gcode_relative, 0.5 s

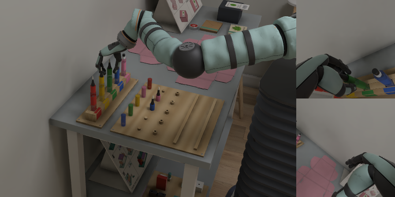R 419 -157 423, 0 0 -100, 100 0 0, 81, tips 13 -10 103, 18 89 104, 3 90 105. L 627 282 114, 1 0 -100, -79 -61 -1, 22, tips 12 -22 105, 20 -56 105, 5 -56 106. Base. Camera -19 1213 765, 39 -73 -56, -87 -50 5

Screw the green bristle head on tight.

T2 G91 G1 X-0.8 Y0.1 Z-0.4 A-0.5 B-0.1 C-1.0 S11.5
T2 M100 (thumb) 0.0 -4.3 -0.3
T2 M100 (index) 0.0 3.8 -0.6
T2 M100 (middle) 0.0 4.9 0.1
